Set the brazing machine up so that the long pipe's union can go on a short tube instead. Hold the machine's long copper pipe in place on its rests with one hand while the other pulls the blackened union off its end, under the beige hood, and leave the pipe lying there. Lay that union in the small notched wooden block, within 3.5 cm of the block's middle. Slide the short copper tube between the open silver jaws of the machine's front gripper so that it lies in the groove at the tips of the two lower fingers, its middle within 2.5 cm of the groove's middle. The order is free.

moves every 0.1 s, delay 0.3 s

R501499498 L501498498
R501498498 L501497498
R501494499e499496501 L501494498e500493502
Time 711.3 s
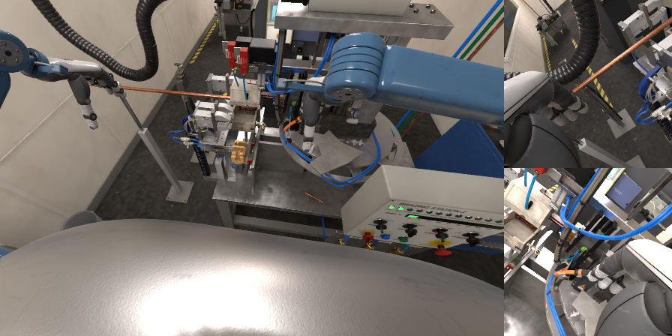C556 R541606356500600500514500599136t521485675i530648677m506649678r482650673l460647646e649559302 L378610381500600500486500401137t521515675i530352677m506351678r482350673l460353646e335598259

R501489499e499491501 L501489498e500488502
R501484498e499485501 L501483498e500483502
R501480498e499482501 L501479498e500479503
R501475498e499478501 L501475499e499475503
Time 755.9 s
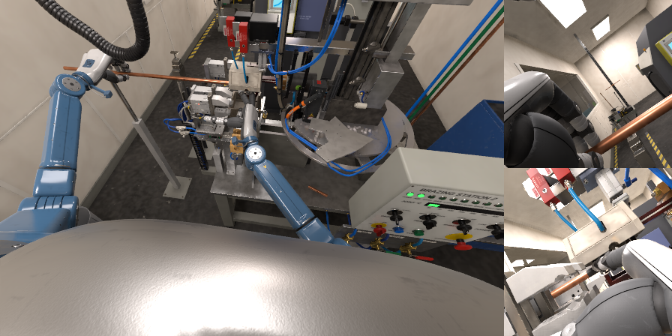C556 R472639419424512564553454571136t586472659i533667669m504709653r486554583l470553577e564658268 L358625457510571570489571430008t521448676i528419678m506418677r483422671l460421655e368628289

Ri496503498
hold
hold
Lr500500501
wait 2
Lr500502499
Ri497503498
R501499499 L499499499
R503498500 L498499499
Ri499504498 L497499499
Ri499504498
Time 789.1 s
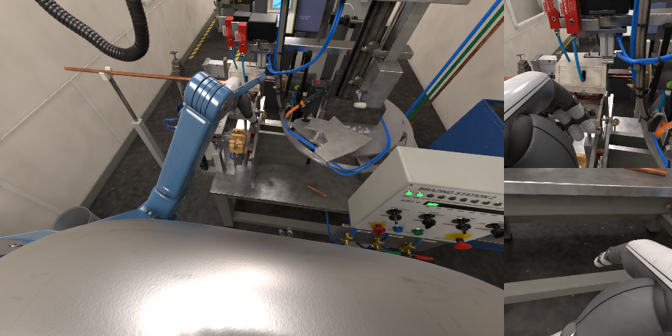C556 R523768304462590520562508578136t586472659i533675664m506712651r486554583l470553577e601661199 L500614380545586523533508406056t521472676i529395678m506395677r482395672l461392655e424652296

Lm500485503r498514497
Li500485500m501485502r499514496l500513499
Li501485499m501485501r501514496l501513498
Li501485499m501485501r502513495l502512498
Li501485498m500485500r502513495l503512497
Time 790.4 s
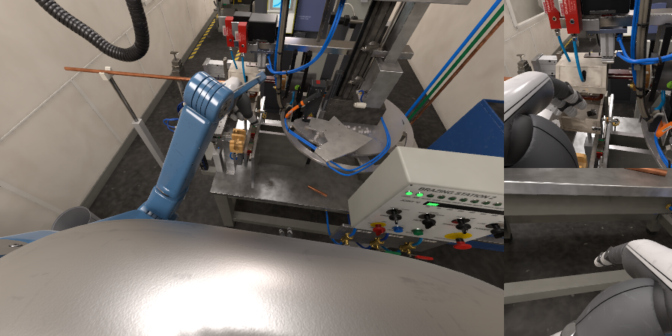C556 R523768304462590520562508578136t586472659i533675664m506712651r486554583l470553577e601661199 L500614380545586523533508406109t521472676i531345673m507339676r485440653l468436644e424652296

L509505500500496500500i500498499m500491496r501505495l503505496e505500500
L517510501500494500500m500491496r500505495l503505496e500496507
L522514503499492500500i500499500m500491496r500505494l503505496e503495509
L523518505499491501500m500492496r500505494l504504496e509496509
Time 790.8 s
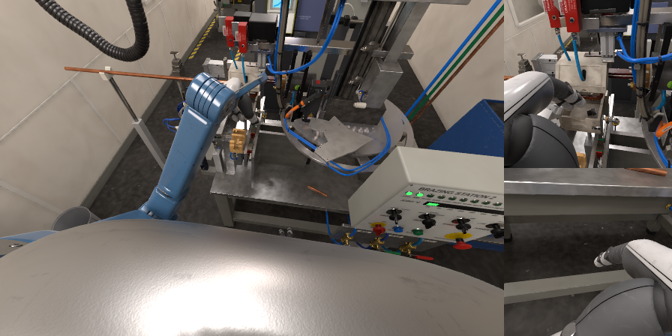C556 R523768304462590520562508578136t586472659i533675664m506712651r486554583l470553577e601661199 L502615380545586524536508407117t521472676i531342672m507326671r486449646l470444639e426652296

L523520507499490501500m500492495r501505494l504504495e507494511
L519524512499489500500i500498499m500492495r501504494l504504495e508496509
L515525516499490500500m500492495r501504494l504504495
L511524517499491500500m500493495r500504494l504504495
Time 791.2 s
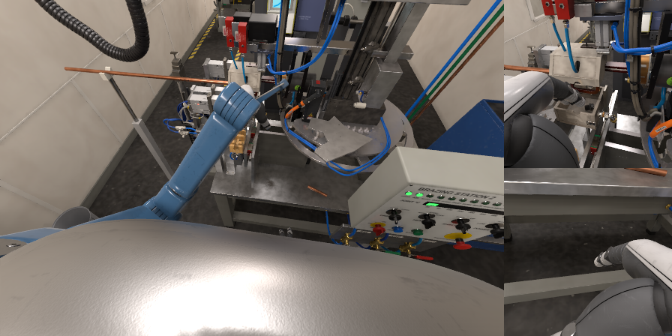C556 R523769304462590520562508578136t586472659i533675664m506712651r486554583l470553577e600661199 L511623383541587529547507412123t521472676i532341672m507314666r487455639l472450633e428650300

L508521518500492500500m500494497r500504494l505503495
L504518519500494500500r500504494l505503495
L501515520501495500500m500497499r501504494l505503495
L499512520m500497498r500503494l505503495e501498503
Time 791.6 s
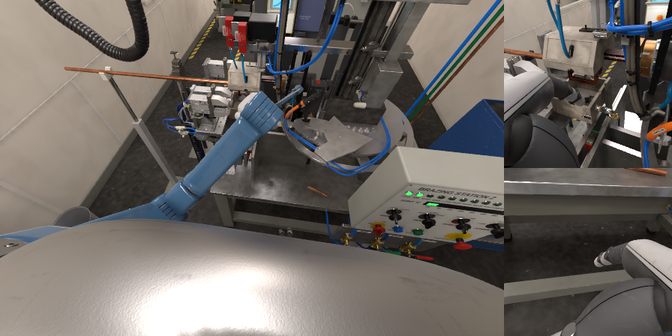C556 R523768304462590520562508578136t586472659i533675664m506712651r486554583l470553577e600661199 L516633390536587533559506420129t521472676i532339670m507304659r488461631l472456627e434651300

L498510518502497499500m500497498r500503494l505503495e499498503
L497507513m500497498r500503494l505502495
L498503508r500502494l505501496
L499501504501499500500m500498499l505500497
